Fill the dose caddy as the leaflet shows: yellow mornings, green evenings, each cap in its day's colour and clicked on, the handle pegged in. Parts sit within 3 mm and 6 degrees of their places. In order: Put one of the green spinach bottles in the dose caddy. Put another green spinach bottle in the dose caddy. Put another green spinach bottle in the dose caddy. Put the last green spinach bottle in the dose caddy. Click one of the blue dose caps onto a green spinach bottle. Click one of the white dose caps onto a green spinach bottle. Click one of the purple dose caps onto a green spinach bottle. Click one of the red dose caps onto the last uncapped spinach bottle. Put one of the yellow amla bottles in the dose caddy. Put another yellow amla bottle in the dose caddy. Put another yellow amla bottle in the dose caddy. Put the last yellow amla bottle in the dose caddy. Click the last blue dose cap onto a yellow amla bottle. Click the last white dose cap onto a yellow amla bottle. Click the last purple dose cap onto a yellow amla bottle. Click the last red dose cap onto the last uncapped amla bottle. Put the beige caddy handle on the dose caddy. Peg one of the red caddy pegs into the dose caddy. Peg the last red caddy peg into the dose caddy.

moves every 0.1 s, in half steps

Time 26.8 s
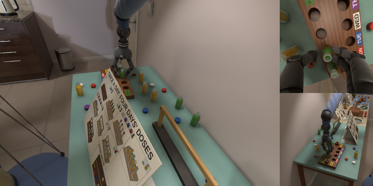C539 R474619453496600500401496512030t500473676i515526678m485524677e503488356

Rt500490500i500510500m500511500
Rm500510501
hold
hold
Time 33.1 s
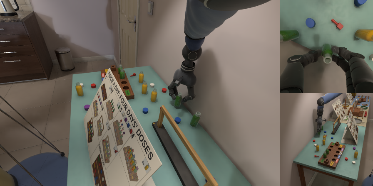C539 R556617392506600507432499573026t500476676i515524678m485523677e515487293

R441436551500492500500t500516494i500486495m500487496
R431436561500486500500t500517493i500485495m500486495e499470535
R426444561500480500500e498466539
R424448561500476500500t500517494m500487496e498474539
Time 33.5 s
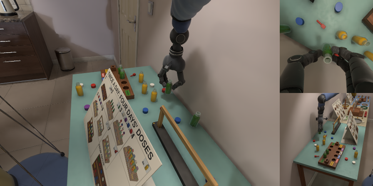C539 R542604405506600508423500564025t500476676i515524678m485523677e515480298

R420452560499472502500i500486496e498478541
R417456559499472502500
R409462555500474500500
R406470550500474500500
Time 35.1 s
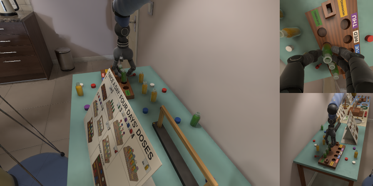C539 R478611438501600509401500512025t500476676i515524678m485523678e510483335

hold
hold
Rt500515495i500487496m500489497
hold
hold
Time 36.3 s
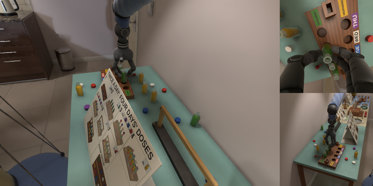C539 R478612438500600510401499512025t500476676i515524678m485523678e510483335

R501506502497500505500
R499518502497500503500e497514512
R498526499e497516512
R498526501e498520508
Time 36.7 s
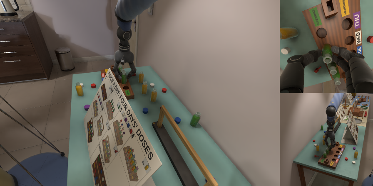C539 R479617438498600508401497512025t500476676i515524678m485523678e510485337

R498522499e499520504
R496512499e499512504
hold
hold
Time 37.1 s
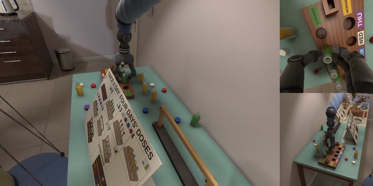C539 R479619438498600508401497512025t500476676i515524678m485523678e510487337

hold
R498496499t500510496i500491497m500492497
R498494499t500504499i500497499m500497499
Rt500499500i500501500m500501500
Rt500498500i500502500m500502500
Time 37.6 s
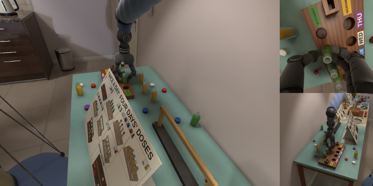C539 R479619438498600508401497512027t500474676i515525678m485524678e510487337

Rt500497500i500503500m500503500
Rt500496500i500504500m500504500
Rt500490500i500510500m500511500
hold
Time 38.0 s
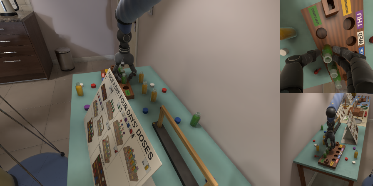C539 R479619438498600508401497512038t500469676i515530678m485529678e510487337

Ri500506500
hold
R498492499
R498472499
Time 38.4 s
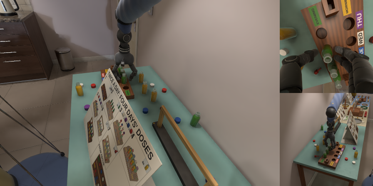C539 R479618438498600508401497512050t500463676i515536678m485536678e510487337

R501450496500502500500
R512432487500504500500
R525426475500506500500
R542438459498512499500e511466443
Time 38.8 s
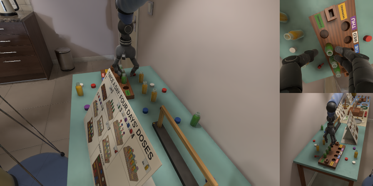C539 R482606435498600508401497514051t500463676i515536678m485536678e511480331

R558458445498516499500e511474435
R570478436498522499500e512488422
R578490429500528500500e511500418
R580496430500532500500e508504420
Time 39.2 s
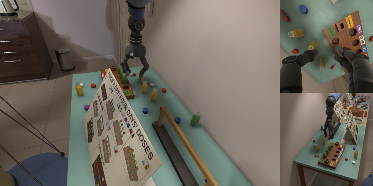C539 R497600422500600508405497530051t500463676i515536678m485536678e513476314

R582494430499532498500
R582494430499532498500
R584492433499532498500
R584492433499532498500e501504434
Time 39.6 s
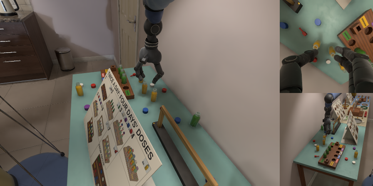C539 R516600406502600507415498552051t500463676i515536678m485536678e514477298

R582492432501532498500e499504442
R582492432501532498500e497502439
R580494430499532498500
R582496430499534498500
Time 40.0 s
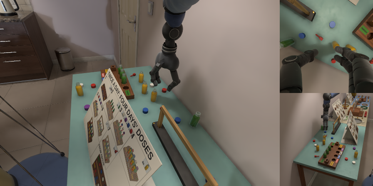C539 R534599392504600507430498571051t500463676i515536678m485536678e514477285

R584500431499532498500
R584504431499530498500e495508462
R582506432499530498500e496508468
R582508432501524498500e496510474
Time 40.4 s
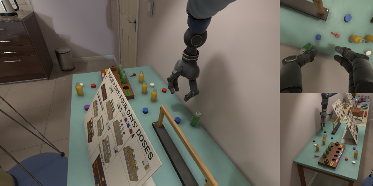C539 R553600376506600505448499586051t500463676i515536678m485536678e513479275

R579510436501518498500e497514479
R570512444499512498500
R556512452
R535512468
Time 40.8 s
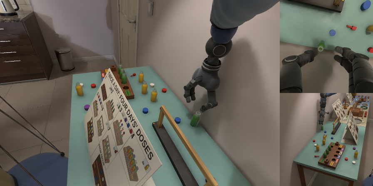C539 R569603364507600504457499590051t500463676i515536678m485536678e512481271

R517510482501500498500
R506504493
hold
hold
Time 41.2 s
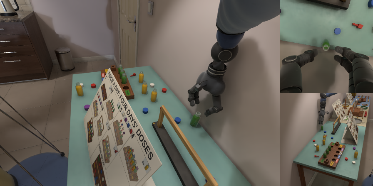C539 R572605361507600504457499590051t500463676i515536678m485536678e512482270

hold
hold
hold
R496516499t500501500i500499500m500499500
R497538497t500507499i500495499m500495499
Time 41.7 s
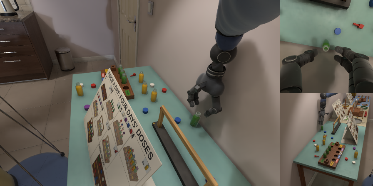C539 R572608361507600504457500590050t500463676i515535678m485536678e512483270

R497558497t500502500i500498500m500498500
R497568497t500508499i500494499m500494499e504536516
R497556497t500498501i500501501m500500501e504528516
R496532499
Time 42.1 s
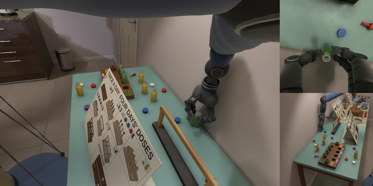C539 R572621361507600504457500590042t500468676i515532678m485532678e513489273

R496510501
Ri500501500m500501500
R500494500
hold
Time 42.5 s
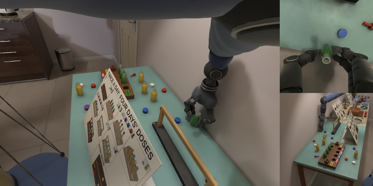C539 R572622360507600504457500590046t500465677i515533678m485533678e513490273

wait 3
R496494501
hold
R498496501
hold
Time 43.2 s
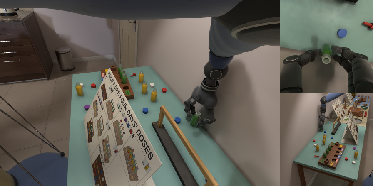C539 R572622361507600504457499590046t500465677i515533678m485533678e513490273

hold
R498496499t500509500i500491500m500491500
R497496497t500503500i500498500m500498500
Rt500509497i500493498m500493498
Rt500506500i500495500m500495500
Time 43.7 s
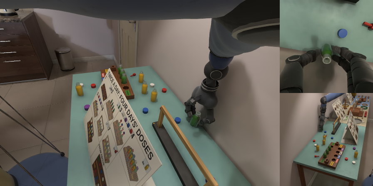C539 R572622360507600504457499590036t500471676i515529678m485529678e513490272

Rt500504500m500496500
Rt500499501m500497501
R498496501t500502500i500499500m500499500
Rt500511497i500494498m500493498
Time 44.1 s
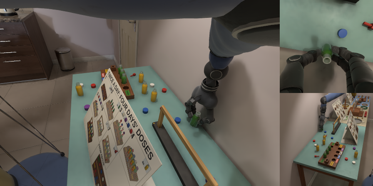C539 R572622360507600504457499590030t500473677i515525678m485525678e513490272

R496494501t500519493i500488496m500488496
R491482504t500520492i500486495m500485495
R479464511i500485495m500484495
R454452527500496500500t500517494m500485495
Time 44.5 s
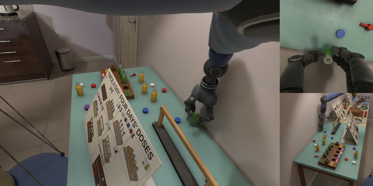C539 R570619361508600504457499590025t500477676i515524678m485524678e512488271

R430450540500492500500t500516494i500486495
R417456551500484500500e501476513
R412462552498478499500i500487496m500486496e502476517
R410470553498470501500e503486519
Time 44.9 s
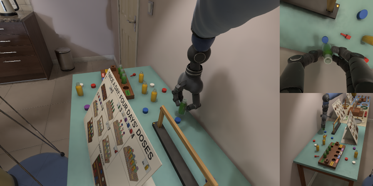C539 R554610371508600505447500585025t500477676i515524678m485524678e512483272

R409472555499466502500t500515495e504490524
R407480555499464502500m500487496e504490524
R407482555499464502500e505492530
R407482556499464502500i500488496e505490536
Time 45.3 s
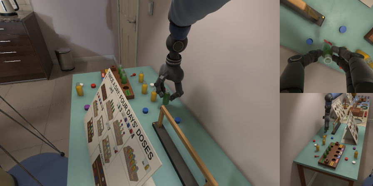C539 R534606383506600507427500568025t500476676i515524678m485524678e513480277

R409484557499466502500e505492543
R410486559500466500500e505492545
R414486562502464501500t500514495i500489496m500488496e504498555
R415488565501464502500e504496557
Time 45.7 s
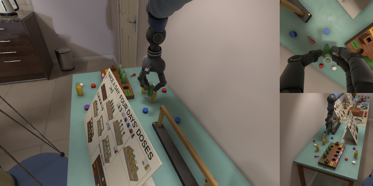C539 R515603396505600508412500547025t500476676i515524678m485524678e514478288

R415490567499466502500e504496565
R417496567500466500500e502504573
R417500572502468501500e500500572
R418510568501474502500
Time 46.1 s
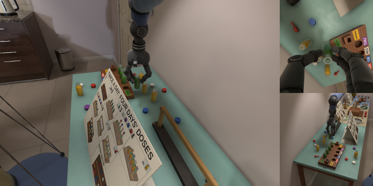C539 R500602409502600509403500526025t500476676i515524678m485524678e514476304

R423516565499480502500
R437524554500486500500
R453530539
R472526522
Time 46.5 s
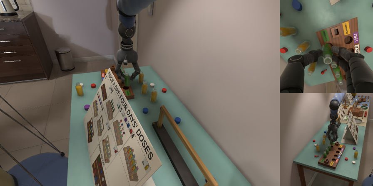C539 R485607421501600509401499513025t500476676i515524678m485524678e513480319

R488518507
R496508501
R496502501
hold
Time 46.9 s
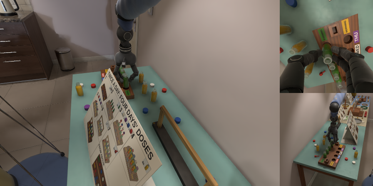C539 R482612423500600509401499513025t500476676i515524678m485524678e513483321

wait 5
R498498499
hold
hold
hold
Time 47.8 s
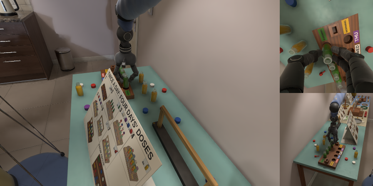C539 R483612423500600509401499513025t500476676i515524678m485524678e513483321

R498500499499500504500
R501506498500500506500e503506490
R501518498
R500526500
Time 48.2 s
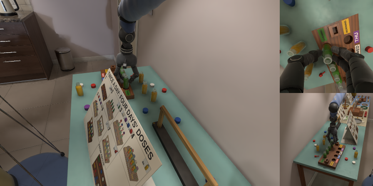C539 R483614423498600510401496513025t500476676i515524678m485524678e513484320

R498530501
R498522501
R496510499
R496500499
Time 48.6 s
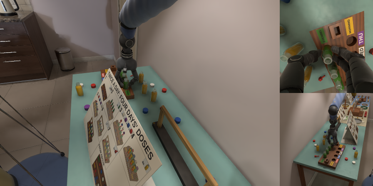C539 R483619423497600509401496513025t500476676i515524677m485524678e513487321

hold
hold
R498496501t500511496i500491497m500491497
R498494501t500504499i500497499m500497499
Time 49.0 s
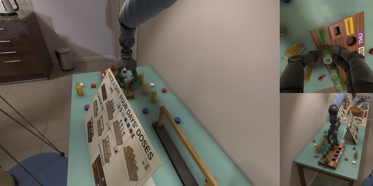C539 R483619423498600510401496513026t500476676i515524678m485524678e513487321

Rt500499500i500501500m500501500
R498494499t500498500i500502500m500502500
Rt500497500i500503500m500503500
Rt500496500i500504500m500504500
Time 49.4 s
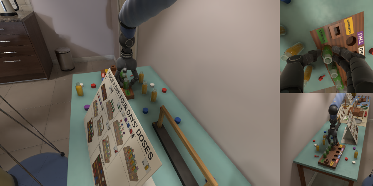C539 R483619423498600510401496513031t500473676i515526678m485527678e513487320

Rt500490500i500510500m500510500
Rm500508500
Rt500493500m500506500
Rt500501500i500499500m500499500
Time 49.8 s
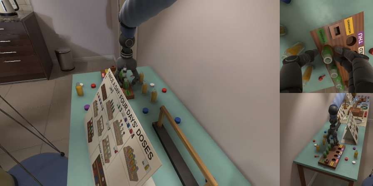C539 R483619423498600510401496513049t500464676i515535678m485535678e513487320

R495486495t500504500m500497500
R493470486t500501500i500500501m500499500
R498460467t500503500i500498500m500497500
R504462445498500499500t500499500i500499500m500499500
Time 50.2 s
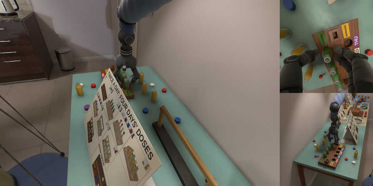C539 R483613418498600510401497513044t500467676i515533678m485533678e514484316

R523474427496500501500e504480435
R543490420494500500500e503486431
R560504419492500500500e502496428
R568510421492498498500e501500434
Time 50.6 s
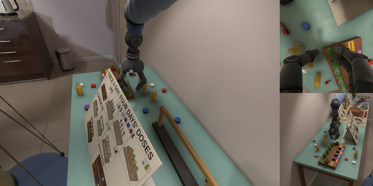C539 R492611403498600506401497513044t500466676i515533678m485532678e515481301

R570516423492500498500e500504438
R569520427492500498500e499504448
R559532433492500498500
R549532447
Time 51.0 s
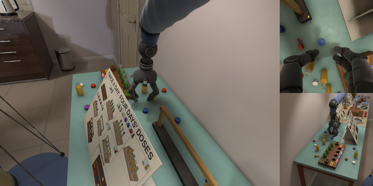C539 R508618385499600501401499512044t500466676i515533678m485532678e515482289

R530530464
R515520481
R504510493
hold
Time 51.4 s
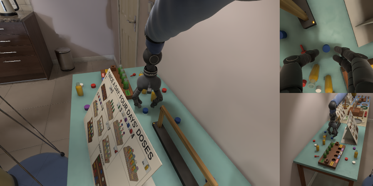C539 R512622382499600501401499512044t500466676i515533678m485532678e514485285

R498498499
hold
Rt500501500i500498500m500498500
R498504501t500502500
R498514499t500501500i500499500m500499500
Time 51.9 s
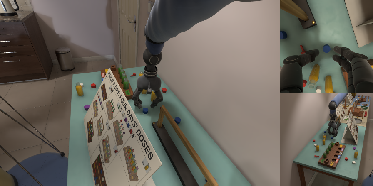C539 R512623381499600501401499512042t500467676i515531678m485531678e514485285

R498528499t500503500i500498500m500498500
R500536500t500501500i500499500m500500501
R500532500m500500501e501514511
R498520499m500501500e500512506
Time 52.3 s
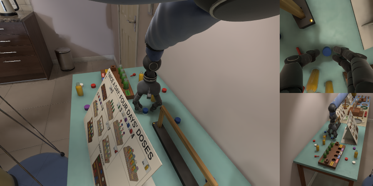C539 R512630381499600500401499512040t500468676i515530678m485531679e515489287

R498506499e500506500
R497502497m500500499e501504498
R498498499e501506498
hold
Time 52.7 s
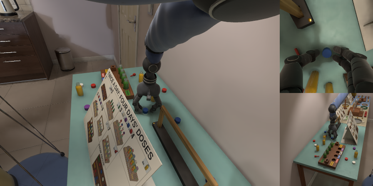C539 R512631381499600501401499512040t500468676i515530678m485531678e515489287

Rt500501500i500499500m500499500
Rt500509500i500490500m500490500
R498500501t500511500i500488500m500488500
Rt500511500i500488500m500488500
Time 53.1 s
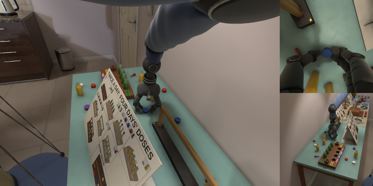C539 R512631381500600501401499512027t500475676i515524678m485524678e515489287

Rt500506499i500496499m500496499
Rt500513495i500491497m500492497
Rt500520491i500486494m500487494
Ri500485494
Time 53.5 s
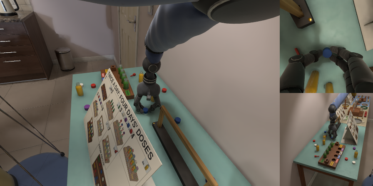C539 R512631381500600501401500512019t500479676i515521678m485520677e515490287

Rt500520492i500484494m500485495
hold
R495486505
R490468514
